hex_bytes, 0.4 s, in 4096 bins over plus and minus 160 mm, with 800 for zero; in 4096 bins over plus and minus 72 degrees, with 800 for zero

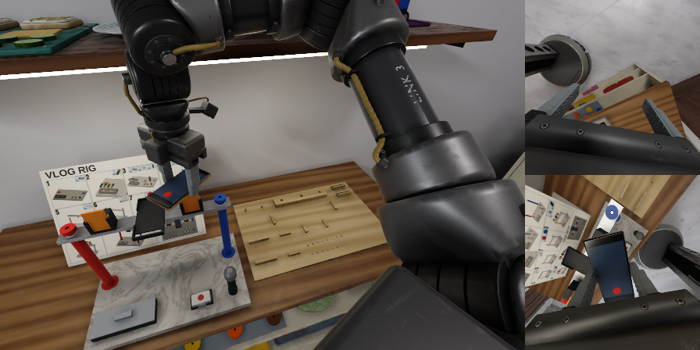R -164 308 364, -7 100 3, 88 7 -48, 57. L -511 384 -103, 0 100 0, -91 0 42, 110. Base. Head -38 38. Camera 680, 0 62 78, 100 0 0

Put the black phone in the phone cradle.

725526AA57BF7F5548882800800800800800800000800800800800800
